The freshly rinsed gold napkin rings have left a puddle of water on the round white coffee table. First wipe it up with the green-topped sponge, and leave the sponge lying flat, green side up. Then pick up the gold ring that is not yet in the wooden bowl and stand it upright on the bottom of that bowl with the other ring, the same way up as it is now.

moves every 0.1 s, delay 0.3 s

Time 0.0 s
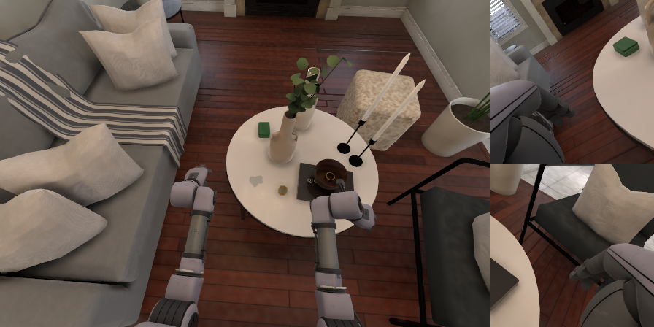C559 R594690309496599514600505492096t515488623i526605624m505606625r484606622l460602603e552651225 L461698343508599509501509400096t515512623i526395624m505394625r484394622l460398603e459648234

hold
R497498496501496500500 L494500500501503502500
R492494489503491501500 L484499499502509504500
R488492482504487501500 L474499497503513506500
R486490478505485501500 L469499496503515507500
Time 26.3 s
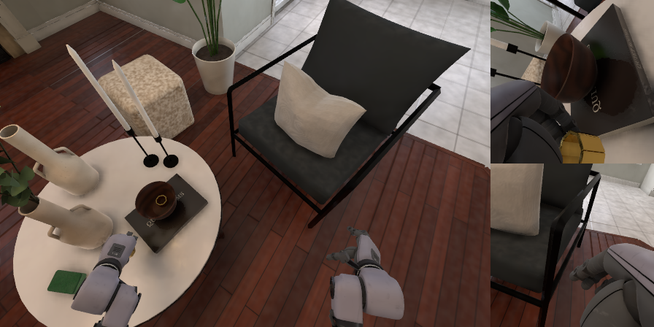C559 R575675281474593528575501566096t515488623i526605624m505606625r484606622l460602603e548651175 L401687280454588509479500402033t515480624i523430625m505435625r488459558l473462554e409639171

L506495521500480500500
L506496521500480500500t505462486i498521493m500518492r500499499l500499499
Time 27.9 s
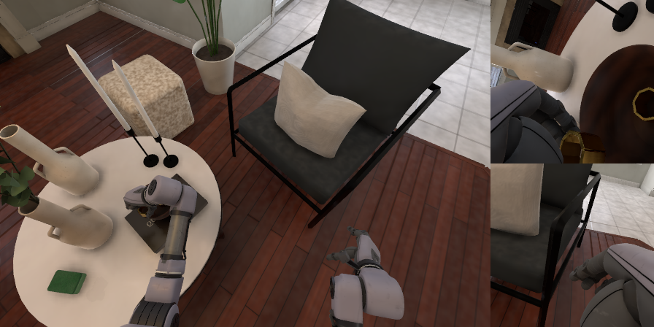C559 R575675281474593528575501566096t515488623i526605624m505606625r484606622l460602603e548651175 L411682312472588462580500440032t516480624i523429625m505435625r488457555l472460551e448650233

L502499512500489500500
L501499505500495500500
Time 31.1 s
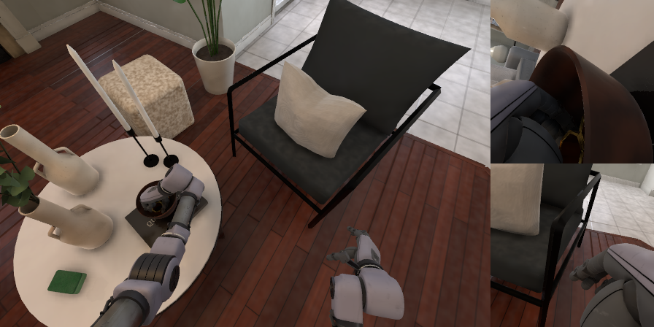C559 R574675281474593528575502566096t515488623i526605624m505606625r484606622l460602603e548651175 L413704320487588454597500474032t515480624i523430625m505436624r488457555l472460551e448638257

Lt500499500i500499500m500499500
Lt501500500i500499500m500499500
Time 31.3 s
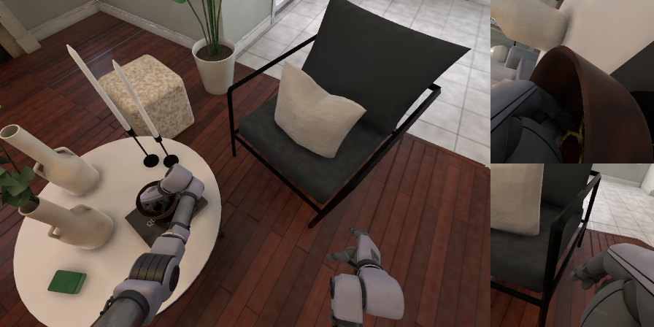C559 R574675281474592528575502566096t515488623i526605624m505606625r484606622l460602603e548651175 L412704320487588454597500474035t514482624i523429625m505435625r488457555l472460551e448638257

Lt501504500i500495500m500495500r500500501l500500501
Lt501506500i501490500m500487500r500501505l500501504
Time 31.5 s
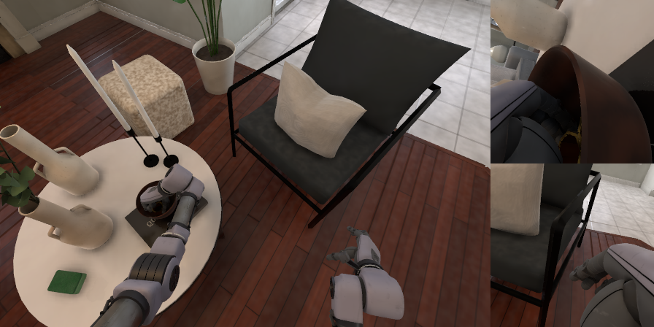C559 R574675281474593528575502566096t515488623i526605624m505606625r484606622l460602603e548651175 L413705320488588454597500474037t514483624i523428625m505433625r488457555l472460551e448638257

Lt500504500i501492500m500485500
Lt500502500m500486500r500501505l500501504
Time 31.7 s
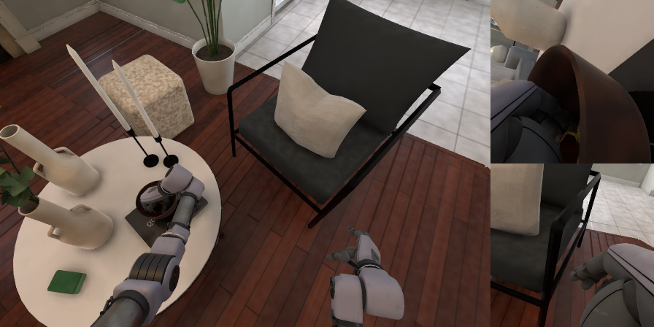C559 R574675281474593528575502566096t515488623i526605624m505606625r484606622l460602603e548651175 L413705320488588454597500474038t515483624i523427625m505433625r488457555l472460551e448638257

Li500499500m500489500r500501505l500501504
Li500502500r500501505l500501504
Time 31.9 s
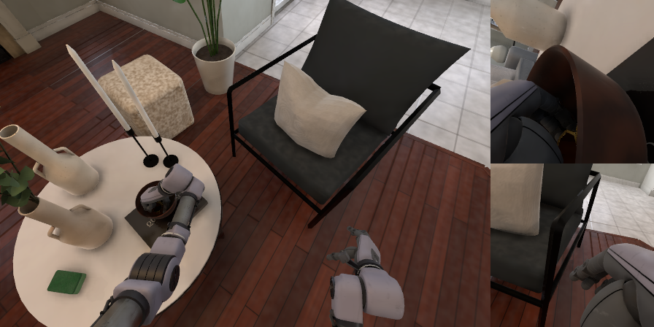C559 R575675281474593528575501566096t515488623i526605624m505606625r484606622l460602603e548651175 L413705320488588454597500474046t515485624i523422625m505427625r488458558l472461553e448638257

L499494500r500501504l500501503
L499485500m500495500l500501502
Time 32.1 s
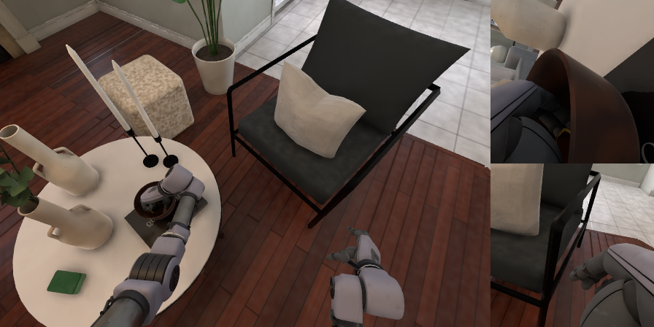C559 R575675281474592528575502566096t515488623i526605624m505606625r484606622l460602603e548651175 L413705320488588454597500474051t515485624i524419625m505420625r488458561l473461555e448638257

L499475500t500499500m500498500
L500467502t500492500i500503500m500505500r500500499l500500499
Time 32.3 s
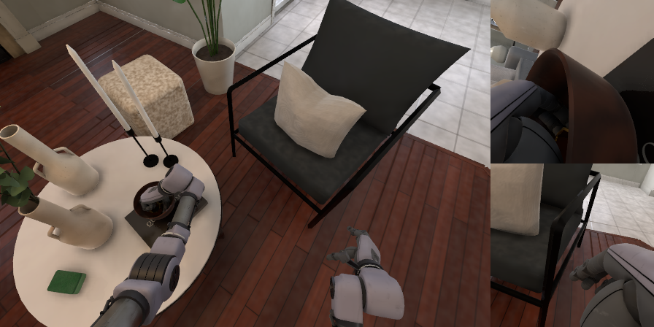C559 R575675281474593528575502566096t515488623i526605624m505606625r484606622l460602603e548651175 L413705320488588454597500474051t515484624i524419625m505418625r489459564l473462558e448638257

L501461503t501484498i500506499m500510499r500500497l500500498
L502457504500500500500t500502500i500500501m500501500r500500501l500500501
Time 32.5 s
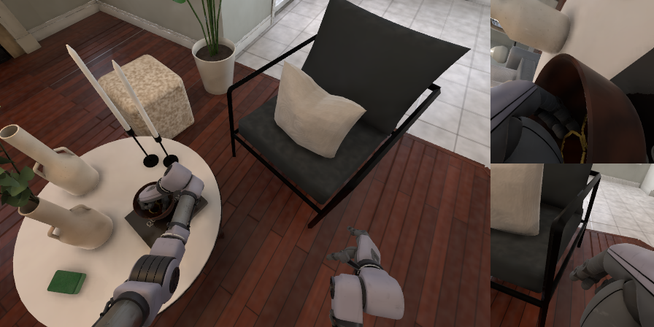C559 R575675281474592528575502566096t515488623i526605624m505606625r484606622l460602603e548651175 L413701320488588454597500474054t515486624i523420625m505414625r489460566l473462559e448639256

L502456504i500498500m500500501
L501457502t500506501i500498500m500500501r500500502
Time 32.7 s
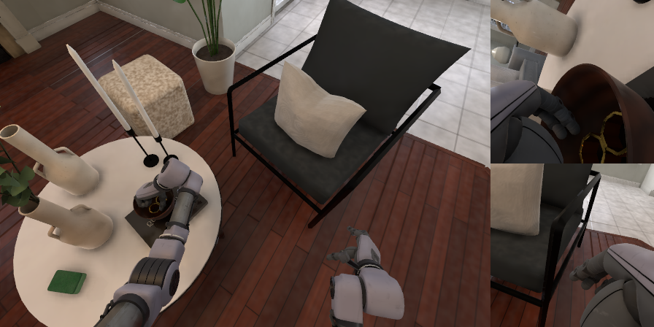C559 R574675281474592528575502566096t515488623i526605624m505606625r484606622l460602603e548651175 L413696320488588454597500474051t515484624i523421625m505415625r489460566l473463559e448640255

L500462501t500504500i500499499
L500472500i500499500
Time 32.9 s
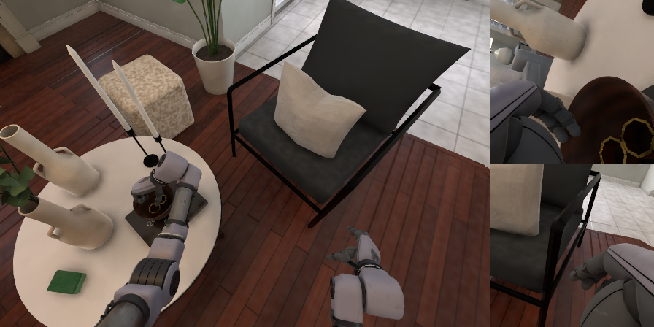C559 R575675281474592528575502566096t515488623i526605624m505606625r484606622l460602603e548651175 L413684321488588455597500474043t515479624i523423626m505419625r489460565l473463559e448640255

L500484500
L500493500
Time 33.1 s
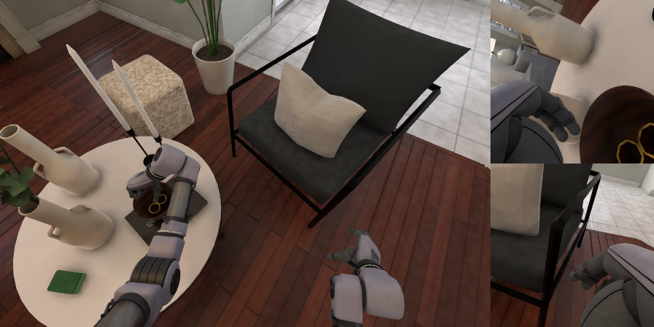C559 R575675281474592528575502566096t515488623i526605624m505606625r484606622l460602603e548651175 L413675321488588455597500474048t515484624i523422625m505419625r489460566l473463560e448639256

hold
hold
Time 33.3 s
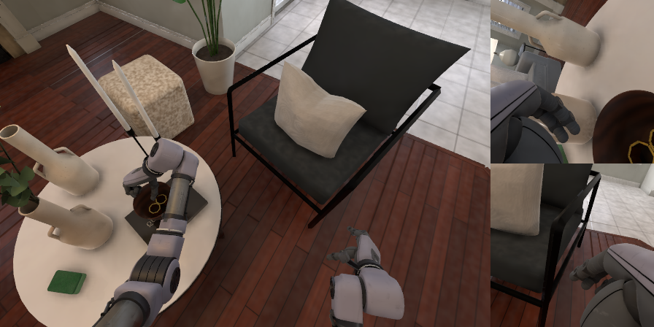C559 R574675281474592528575502566096t515488623i526605624m505606625r484606622l460602603e548651175 L413670321487588454597500474050t515485624i523421625m505420625r489460566l473463560e448639256

hold
hold
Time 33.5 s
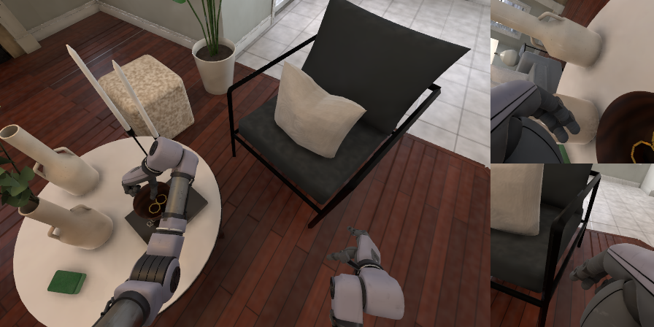C559 R575675281474593528575502566096t515488623i526605624m505606625r484606622l460602603e548651175 L413670321488588454597500474050t515485624i523421625m505421625r489460566l473463560e448639257

hold
hold
